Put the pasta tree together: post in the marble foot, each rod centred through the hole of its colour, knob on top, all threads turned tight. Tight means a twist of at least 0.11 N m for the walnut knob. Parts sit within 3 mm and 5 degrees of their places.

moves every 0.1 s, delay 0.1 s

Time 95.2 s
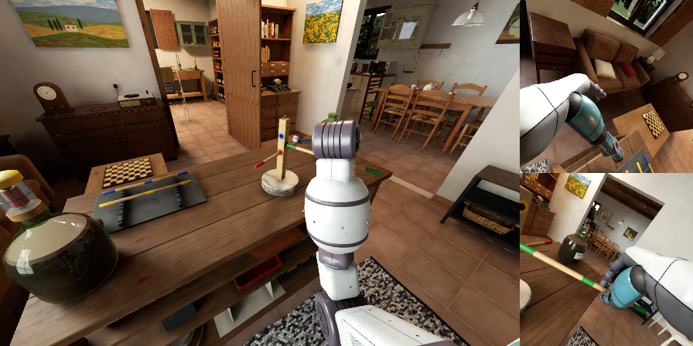C533 R571577387526590536559456568007t521545653i533572655m509572654e555643301 L330542277498550587593469520119t521514652i530370654m506370654e361604174

R497500502
R497500503
R497500503
R498500502
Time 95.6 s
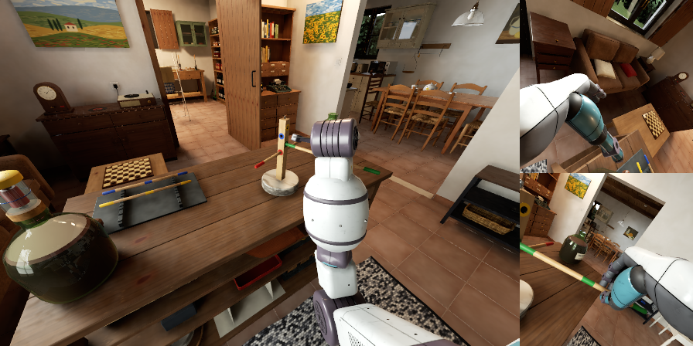C533 R570577388526590536559456568007t521545653i533572655m509572654e554642301 L330542277498550587593469520119t521514652i530370654m506370654e361604174

hold
R499500500
hold
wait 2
R498500502
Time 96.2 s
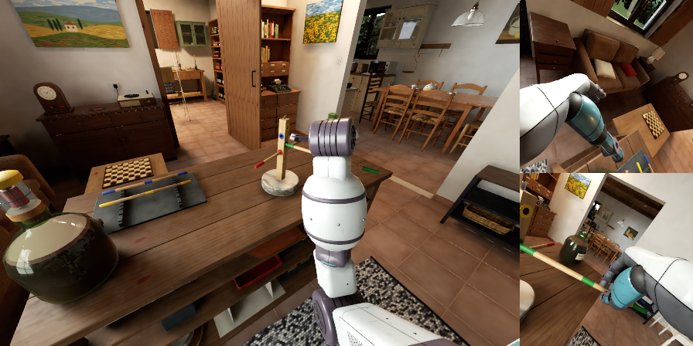C533 R569577389526590536559456568007t521545653i533572655m509572654e554642302 L330542277498550587593469520119t521514652i530370654m506370654e361604174

R496501503e502499501
R493501506
R490500509
R485500513
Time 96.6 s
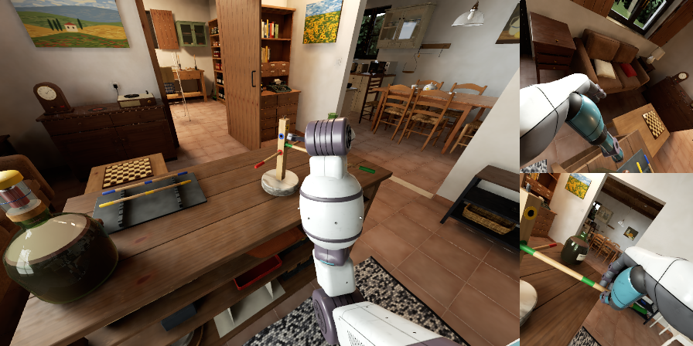C533 R567577390526590536559456568007t521545653i533572655m509572654e554642302 L330542277498550587593469520119t521514652i530370654m506370654e361604174

R480500516
R477500520
R475501522
R473501522
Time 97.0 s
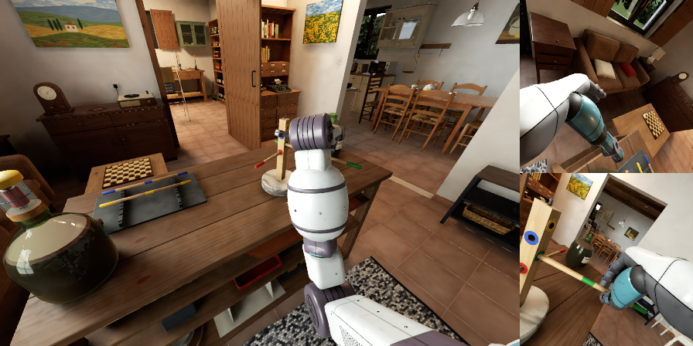C533 R558577398526590535559456568007t521545653i533572655m509572654e549639305 L330542277498550587593469520119t521514652i530370654m506370654e361604174

R474501522e488492509
R473500522
R474500522
R474500522
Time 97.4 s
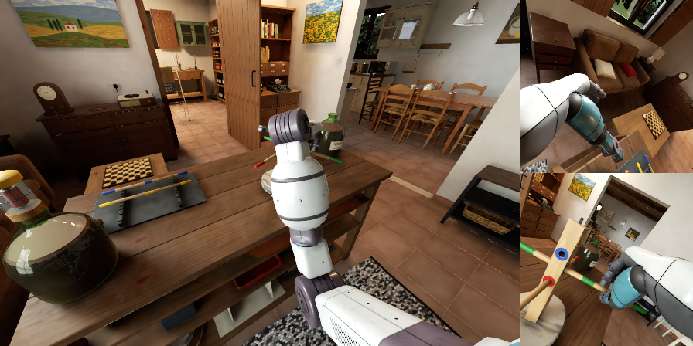C533 R547577407526590535559456568007t521545653i533572655m509572654e543636309 L330542277498550586593469520119t521514652i530370654m506370654e361603174

R475501521
R479500518
R484500514
R489500509
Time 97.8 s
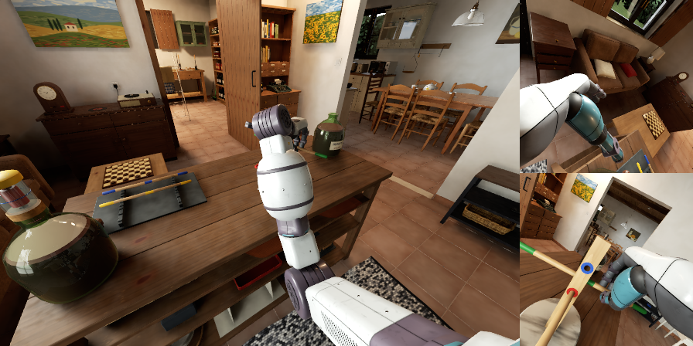C533 R537577416526590535559456568007t521545653i533572655m509572654e536631312 L330542277498550586593469520119t521514652i530370654m506370654e361603173

R493500505
R497500503
R499500501
hold
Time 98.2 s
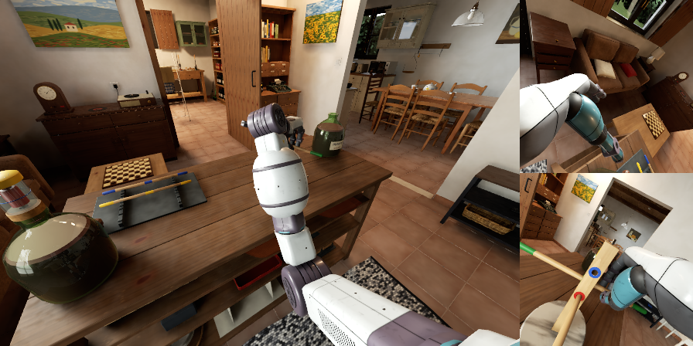C533 R535577418526590535559456568007t521545653i533572655m509572654e534630313 L330542277498550587593469520119t521514652i530370654m506370654e361603174

hold
Rt501510497i500494498m499495498
Rt500503499i500498499m500498499
Rt500499500i500501500m500501500
hold
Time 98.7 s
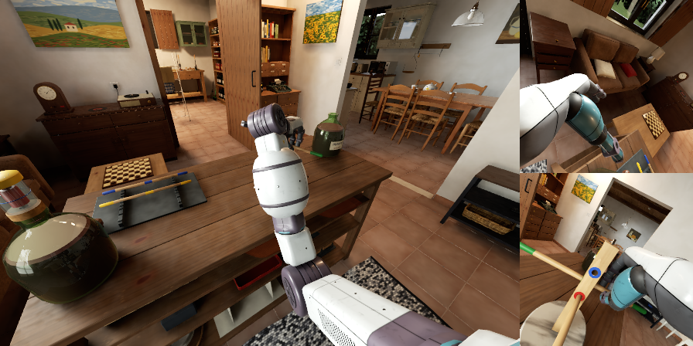C533 R535577418526590536559456568008t521544653i534572655m509572654e534630313 L330542277498550587593469520119t521514652i530370654m506370654e361603174

Ri499501500m500501500
Rt500499500i500501500m500501500
Rt500497500i500503500m500503500
Rt500494500i500506500m500506500
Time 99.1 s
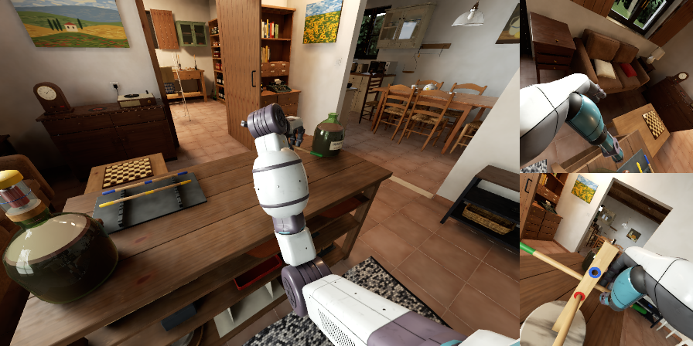C533 R535577418526590536559456568011t521542653i533574655m509574654e534630313 L330542277498550587593469520119t521514652i530370654m506370654e361603174

Rm500505500
hold
hold
hold
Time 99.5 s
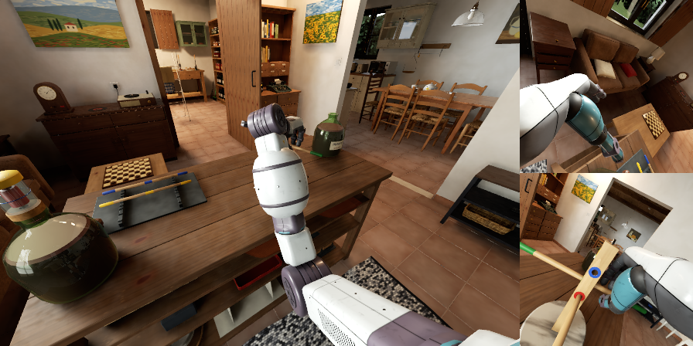C533 R535577418526590536559456568022t521537653i533579655m509579654e534630313 L330542277498550587593469520119t521514652i530370654m506370654e361603174

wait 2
R499496499
R497491497e501496504
R494484493
R491479489500499500500
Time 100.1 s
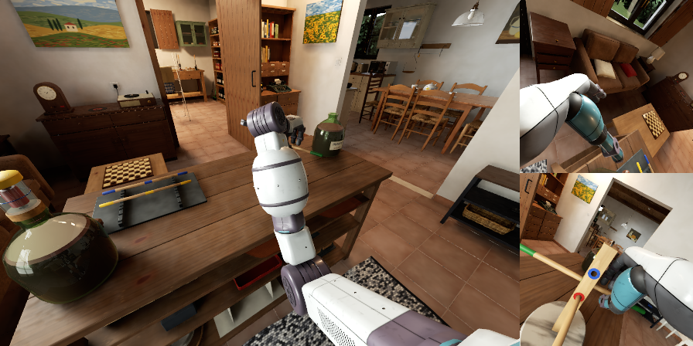C533 R534576417526590536559456568022t521537653i533579655m509579654e534629314 L330542277498550587593469520119t521514652i530370654m506370654e361603173

R483480484500496500500
R475486479500493500500
R465494473500489500500
R458499470500487499500e487510485
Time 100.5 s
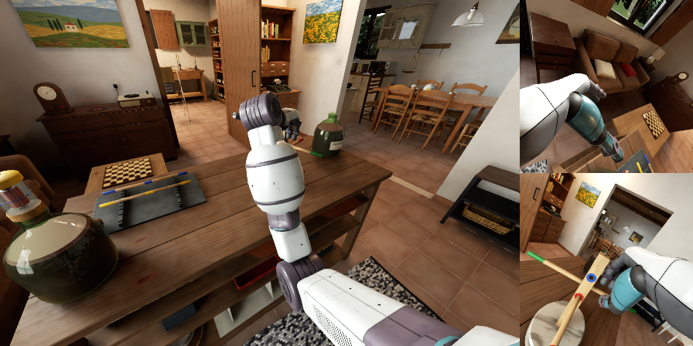C533 R527568411524590537555456571022t521537653i533579655m509579654e530627315 L330542277498550587593469520119t521514652i530370654m506370654e361604174

R454503471500486499500e487510484
R454505476500486500500e485509484
R452508484500487500500e484507484
R450510490500488500500e484505485
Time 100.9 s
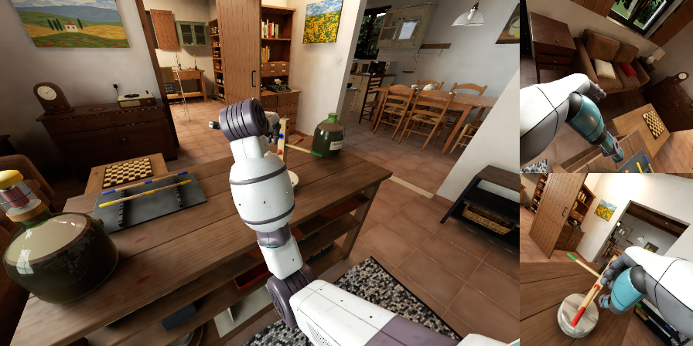C533 R508568399517589542539454580022t521537653i533579655m509579654e524631308 L330542277498550587593469520119t521514652i530370654m506370654e361603174

R448512498500489500500e495501495
R448514503500489500500e503499503
R449516507500489501500e499499501
R447516508500489501500e493498498
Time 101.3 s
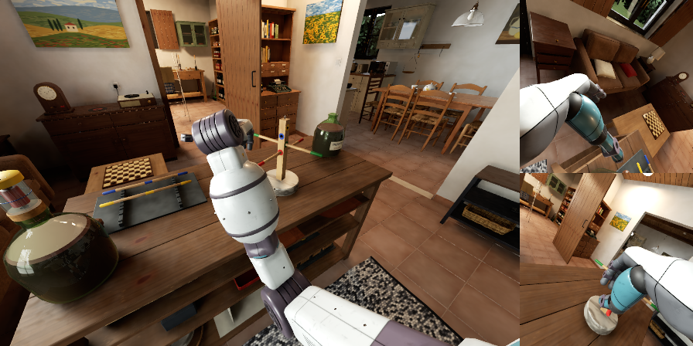C533 R486573397511589545525454585022t521537653i533579655m509579654e522632305 L330542277498550587593469520119t521514652i530370654m506370654e361604174

R445515508500489501500e503494509
R445515508500489501500e518488523
R448516509500489501500e524484530
R448516509500489501500e522479531
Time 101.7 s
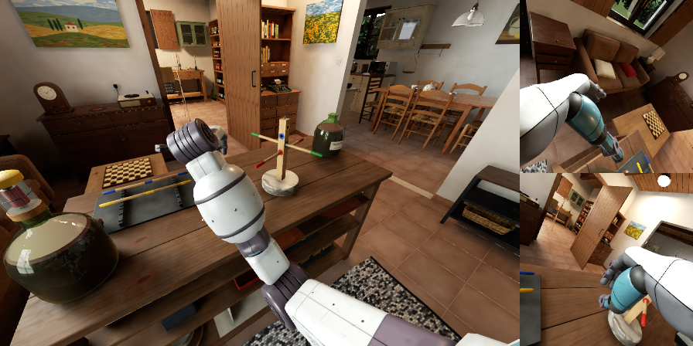C533 R463580401505589546512454588022t521537653i533579655m509579654e523630309 L330542277498550587593469520119t521514652i530370654m506370654e361603174

R447516508500489501500e519475531
R447515508500489501500e515471531
R447516509500489501500e509471528
R448516509500489501500e496478517
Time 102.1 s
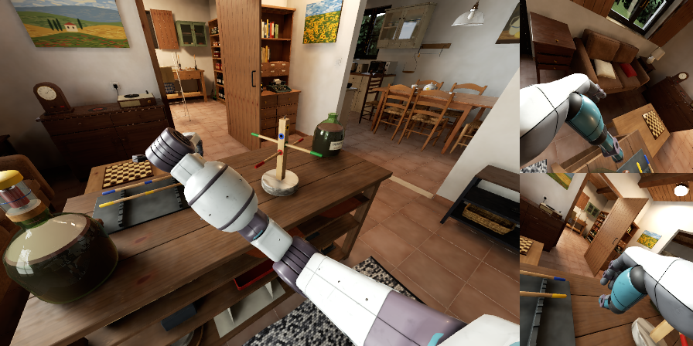C533 R440586404499588547499453588022t521537653i533579655m509579654e530619322 L330542277498550587593469520119t521514652i530370654m506370654e361604174

R448516509500489501500e484487505
R447515509500489502500e477491499
R447515509500489502500e475491498
R447515509500489501500e474489498
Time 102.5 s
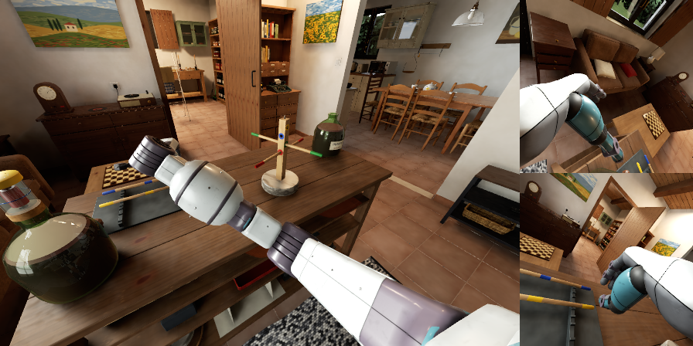C533 R418593408492588546485453587022t521537653i533579655m509579654e524612326 L330542277498550586593469521119t521514652i530370654m506370654e361603174

R447515509500489501500e473487497
R447514509501489501500e472485497
R447514509501489501500e471483497
R448515509501489501500e471480498
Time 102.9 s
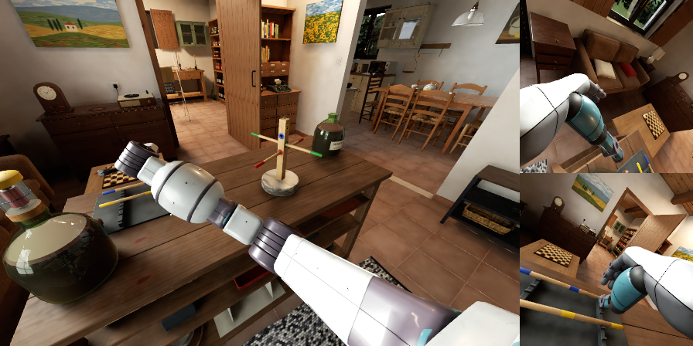C533 R395600411485589544472454584022t521537653i533579655m509579654e512606325 L330542277498550586593469521119t521514652i530370654m506370654e361603173

R449514508501490501500e475470504
R453513507501491501500e480462509
R466509507500493501500e486465510
R480506505500495501500e492476507
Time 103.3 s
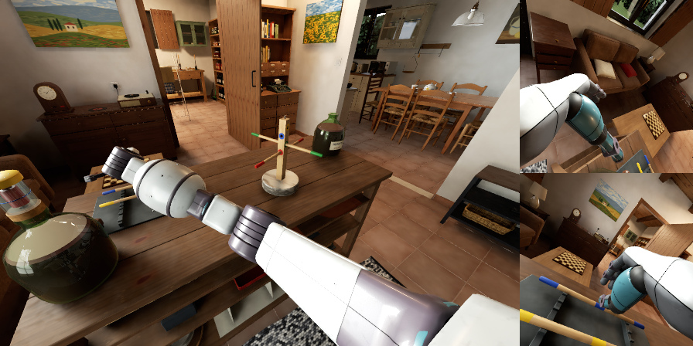C533 R373606414480588542460453579022t521537653i533579655m509580654e500593326 L330542277498550586593469521119t521514652i530370654m506370654e361603174

R492502503e498488504
hold
R500500501
hold
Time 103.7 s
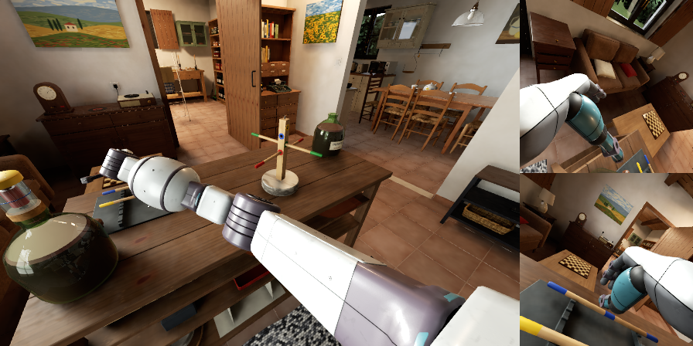C533 R368607416478588542457453577022t521537653i533579655m509579654e498586328 L330542277498550587593469520119t521514652i530370654m506370654e361604174

hold
R500505500
R500511499e504499502
R500519499499499501500e505499504
